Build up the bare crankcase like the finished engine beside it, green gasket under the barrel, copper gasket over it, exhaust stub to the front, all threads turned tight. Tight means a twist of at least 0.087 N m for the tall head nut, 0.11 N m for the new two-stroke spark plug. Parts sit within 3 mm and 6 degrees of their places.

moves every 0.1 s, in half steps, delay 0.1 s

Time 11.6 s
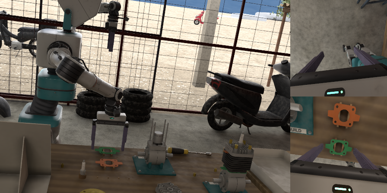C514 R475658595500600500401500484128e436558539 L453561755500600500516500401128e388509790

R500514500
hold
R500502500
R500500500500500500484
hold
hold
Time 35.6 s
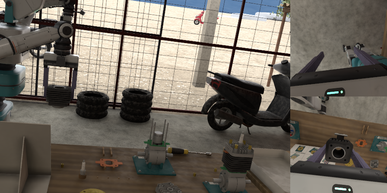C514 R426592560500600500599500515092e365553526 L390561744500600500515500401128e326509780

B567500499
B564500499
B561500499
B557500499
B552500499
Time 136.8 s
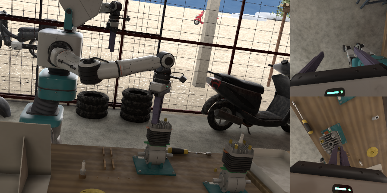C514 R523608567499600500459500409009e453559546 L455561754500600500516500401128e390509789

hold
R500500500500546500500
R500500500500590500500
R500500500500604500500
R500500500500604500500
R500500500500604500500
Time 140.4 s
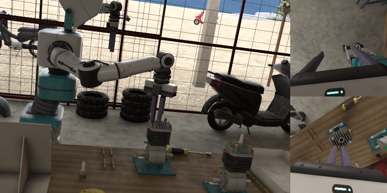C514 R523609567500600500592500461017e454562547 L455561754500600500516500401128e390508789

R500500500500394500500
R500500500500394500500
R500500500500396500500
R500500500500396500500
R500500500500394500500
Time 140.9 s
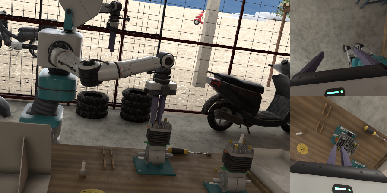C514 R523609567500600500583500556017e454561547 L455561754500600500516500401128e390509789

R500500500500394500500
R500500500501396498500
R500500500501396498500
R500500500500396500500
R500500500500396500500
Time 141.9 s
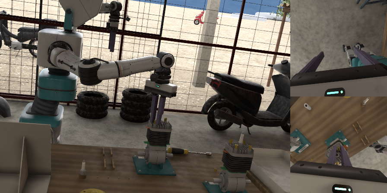C514 R523609567500600500414500551017e453560547 L455561754500600500516500401128e390509789

R500500500500396500500
R500500500500394500500
R500500500500394500500
R500500500500396500500
R500500500500396500500
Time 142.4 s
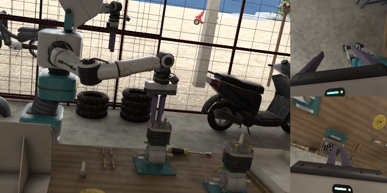C514 R523609567500600500411500454017e453560546 L455561754500600500516500401128e390509789

R500500500500402500483
R501500498500438500500
R501500498500478500500
R500500500500496500500
hold
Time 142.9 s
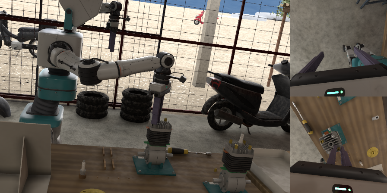C514 R523609567500600500459500409012e453560546 L455561754500600500516500401128e390509789

hold
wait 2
R499500502500544500500
R499500502500590500500
R499500502500604500500e498498499
R499500502502604501500
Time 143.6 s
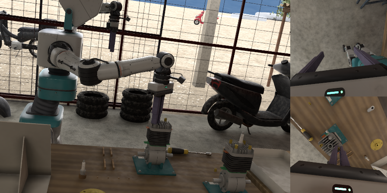C514 R523609567500600500431500427009e453560546 L455561754500600500516500401128e390509789

R499500502502604501500
R499500502500604500500
R499500502500606500500
R499500502500606500500
R500500503500604500500
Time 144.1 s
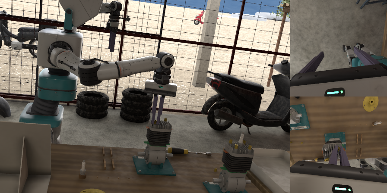C514 R523609567500600500402500519009e453560546 L455561754500600500516500401128e390509789

R502500501500604500500
R502500501500606500500e498494499
R502500501500606500500
R502500501500604500500
R502500501500604500500
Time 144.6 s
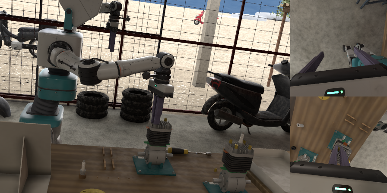C514 R523609567500600500463500593009e453560546 L455561754500600500516500401128e390508789

R502500501500606500500
R500500500500606500500
R500500500500604500500
R500500500500604500500
R500500500500606500500
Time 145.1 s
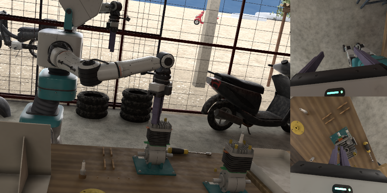C514 R523609567500600500559500581009e453561547 L455561754500600500516500401128e390509789

R500500500500606500500
R500500500500604500500
R500500500499604502500
R500500500499606502500
R500500500500606500500
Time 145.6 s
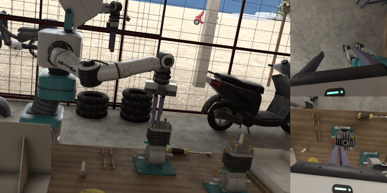C514 R523609567500600500600500494009e454562547 L455561754500600500516500401128e390509789

R500500500500604500500e498496499
R500500500500598500510
R500500500500562500508
hold
hold
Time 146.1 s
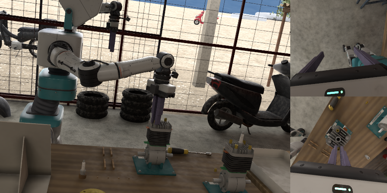C514 R523609567500600500560500420019e454562547 L455561754500600500516500401128e390508789

R500500500500492500500
R500500500500456500500
R500500500500416500500
R500500500500398500500
R500500500500394500500
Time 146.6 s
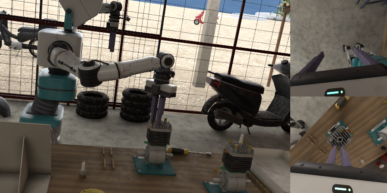C514 R523609567500600500582500443017e454562547 L455561754500600500516500401128e390508789

R500500500500394500500
R500500500500396500500
R500500500500396500500
R500500500500396500500
R500500500500394500500
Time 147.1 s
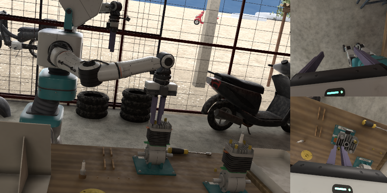C514 R523609567500600500592500539017e454562547 L455561754500600500516500401128e390508789

R500498500501394498500
R500498500501396498500
R500500500500396500500
R500500500500396500500
R500500500500396500500e497494497
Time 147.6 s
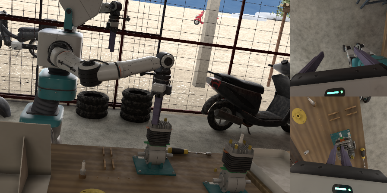C514 R523609567500600500517500599017e454561547 L455561754500600500516500401128e390508789

R500500500500394500500
R500500500500394500500
R500502500500396500500
R500502500500396500500
R500500500500396500500
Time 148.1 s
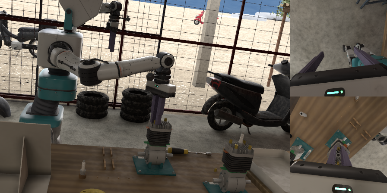C514 R523609567500600500426500567017e453561547 L455561754500600500516500401128e390509789

R500500500500394500500
R500500500500394500500
R500500500500396500500
R500500500500396500500
R500500500500396500500
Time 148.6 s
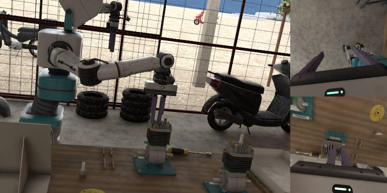C514 R523609567500600500404500473017e453561546 L455561754500600500516500401128e390509789

R500500500500396500500e503492500
R500500500500402500483
R500498500500438500500
R500500500500476500500
hold
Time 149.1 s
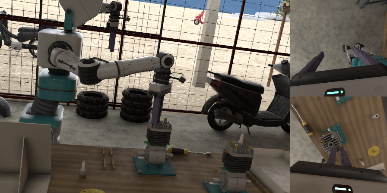C514 R523609567500600500458500409017e453560546 L455561754500600500516500401128e390509789

hold
hold
hold
hold
R500500500502544501500
R500500500502590501500
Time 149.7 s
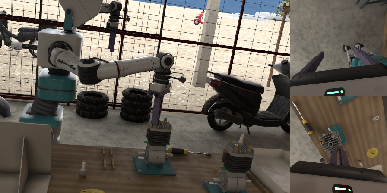C514 R523609567500600500456500410009e453560546 L455561754500600500516500401128e390509789

R500500500500604500500
R500500500500604500500
R500500500500606500500
R500500500500606500500
R500500500500604500500
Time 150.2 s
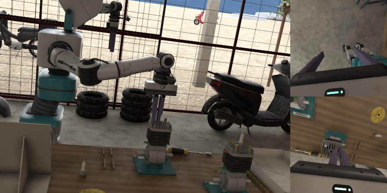C514 R523609567500600500401500489009e453560546 L455561754500600500516500401128e390509789

R500500500500604500500
R500500500500606500500
R500500500500606500500e498496499
R500500500500604500500
R500500500500604500500
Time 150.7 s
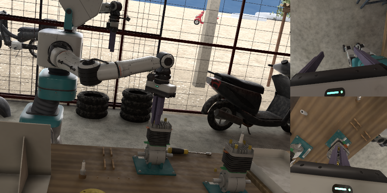C514 R523609567500600500437500578009e453561546 L455561754500600500516500401128e390508789

R500500500500606500500
R500500500500606500500
R500500500500604500500
R500500500500604500500
R500500500502606501500
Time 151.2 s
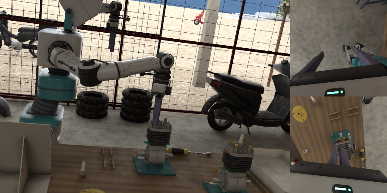C514 R523609567500600500532500595009e453561546 L455561754500600500516500401128e390508789

R500500500502606501500
R500500500499606502500e500496500
R500500500499604502500
R500500500500604500500
R500500500500606500500
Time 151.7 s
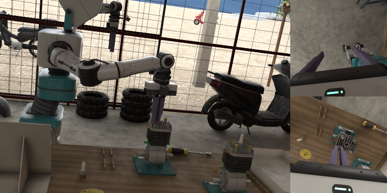C514 R523609567500600500597500524009e454561547 L455561754500600500516500401128e391509789

R500500500500606500500
R500500500500604500500
R500500500499604502500
R500500500499598502510
R500500500500560500508
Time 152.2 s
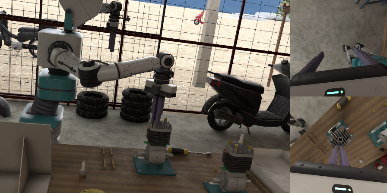C514 R523609567500600500573500431009e454562547 L455561754500600500516500401128e390509789

R500500500500520500500
hold
hold
hold
R500500500500494500500
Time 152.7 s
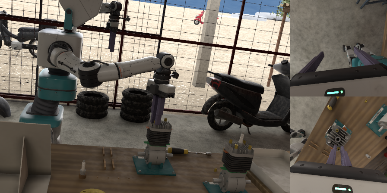C514 R523609567500600500559500420017e454562547 L455561754500600500516500401128e390509789

R500500500500458500500
R500500500500418500500
R500500500500400500500
R500500500500398500500
R500500500500398500500
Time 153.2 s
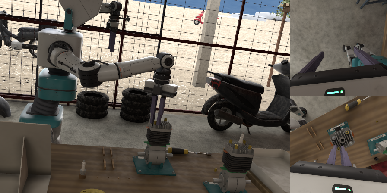C514 R523609567500600500595500469017e454562547 L455561754500600500516500401128e390509789

R500500500500398500500
R500500500500398500500e497492497
R500500500500398500500
R500500500501398498500
R500500500503398500500
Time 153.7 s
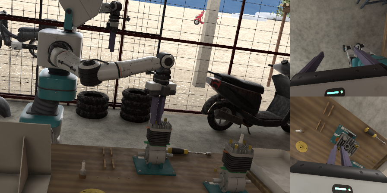C514 R523609567500600500579500561017e454561547 L455561754500600500516500401128e390508789

R500500500500398500500
R502500501500398500500
R500500500500398500500
R500500500500398500500
R500500500500398500500
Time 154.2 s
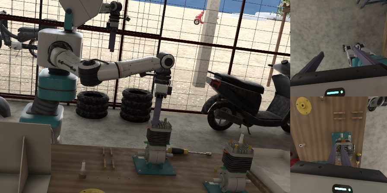C514 R523609567500600500493500600017e454561547 L455561754500600500516500401128e390509789

R500500500500404500483
R500500500500440500500
R500500500500478500500
hold
hold
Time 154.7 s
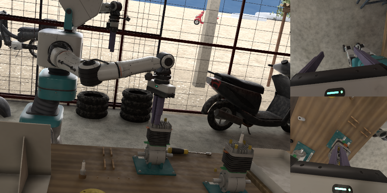C514 R523609567500600500441500580009e454561547 L455561754500600500516500401128e390509789

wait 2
R500500500500540500500
R500500500500580500500
R500500500500594500500
R500500500500594500500e497494497
R500500500500594500500
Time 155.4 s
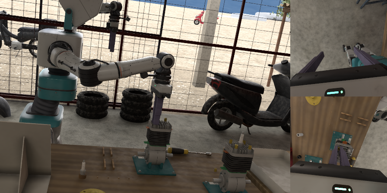C514 R523609567500600500485500599009e454561547 L455561754500600500516500401128e390509789

R500500500500594500500
R500500500500594500500
R500500500500594500500
R499500502500594500500
R499500502500594500500
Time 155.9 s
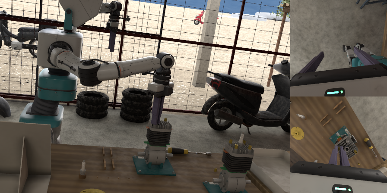C514 R523609567500600500568500573009e453561546 L455561754500600500516500401128e390509789

R499500502500592500500
R500500500500592500500
R500500500500594500500
R500500500500592500500
R500500500500576500500
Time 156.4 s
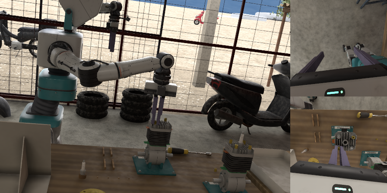C514 R523609567500600500600500492009e453562547 L455561754500600500516500401128e390509789

R500500500500560500500
R500500500500554500500
R500500500500550500500
R500500500500530500500
R500500500500510500500
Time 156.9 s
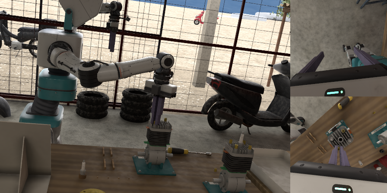C514 R523609567500600500578500438009e454562547 L455561754500600500516500401128e390509789

hold
hold
R500500500500500500510
hold
hold
hold
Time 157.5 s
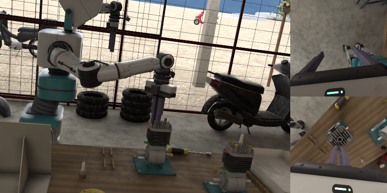C514 R523609567500600500576500434019e454562547 L455561754500600500516500401128e390509789

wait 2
R500494500
R500486500
R502478501500500500511
R502474501
R500474500
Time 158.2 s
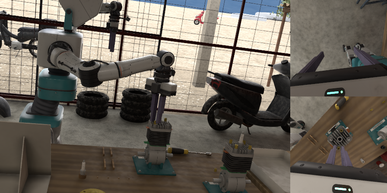C514 R523606567500600500575500434019e454562547 L455561754500600500516500401128e390509789

R498476499
R498484499
R500494500
hold
hold
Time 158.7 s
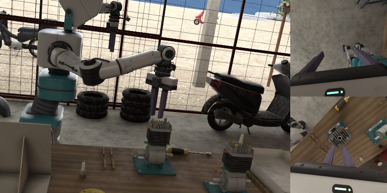C514 R523601567500600500575500434030e455560548 L455561754500600500516500401128e390509789

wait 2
B503500500
B512500500
B524500500
B536500500
B546500500
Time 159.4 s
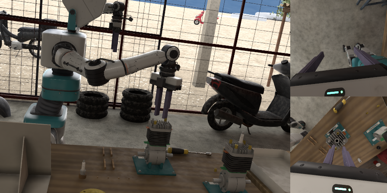C514 R530601568500600500575500434030e460560549 L462561755500600500516500401128e396509790

B554500500
B560500500
B562500500
B561500500
B559500500
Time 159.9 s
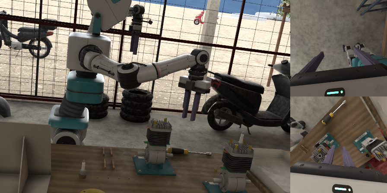C514 R562602573500600500575500434030e490560553 L494561760500600500516500401128e425509795

B554500500
B545500500
B535500500
B524500500
B512500500
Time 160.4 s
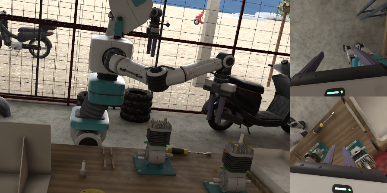C514 R587602577500600500575500434030e518560558 L519561764500600500516500401128e453509799

hold
hold
hold
hold
hold
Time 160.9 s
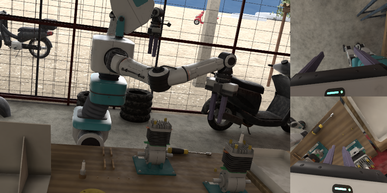C514 R588601577500600500575500434030e520560558 L520561764500600500516500401128e456509800

hold
R500502500500498500504
R504518501500488500500
R512538502500474500500
R517560504500454500500
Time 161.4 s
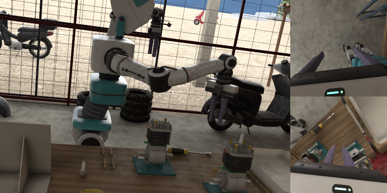C514 R589604577500600500580500440030e521561558 L520561764500600500516500401128e456509800

R520572504500438500500
R523580504500432500500
R523582504501430498500
R523582504500430497500
R522582505498430499500
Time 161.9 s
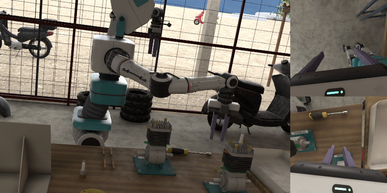C514 R595625578500600500600500496034e522566560 L520561764500600500516500401128e456509800

R522580505500430500500
R523580504501430498500
R519572503500438497500
R514562502498450499500
R509548502498470499500
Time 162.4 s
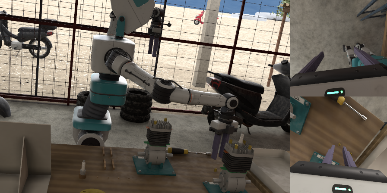C514 R600647580500600500583500555034e527573565 L520561764500600500516500401128e456509800

R504536501501488498500
R503524500
R500518500
hold
R502502501
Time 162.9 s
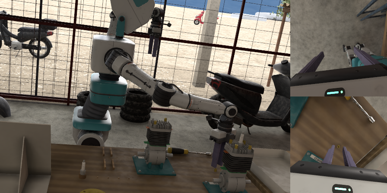C514 R601655580500600500578500563034e528577568 L520561764500600500516500401128e456509800

hold
hold
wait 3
R498504499500494500488
R498508499500488500500
R497508500499480502500
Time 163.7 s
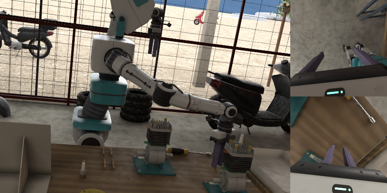C514 R601655580500600500576500565034e528577568 L520561764500600500516500401128e456509800

R499508502499472502500
R500508500500468500500
R498510499500468500500
R498510499498470499500
R500508500500470500500
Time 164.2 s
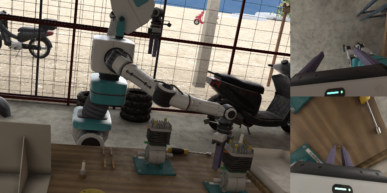C514 R601658580500600500555501583022e528578569 L520561764500600500516500401128e456509800

R500508500500472500500
R500508500500478500500
R500510500500488500500
R500510500
R500508500
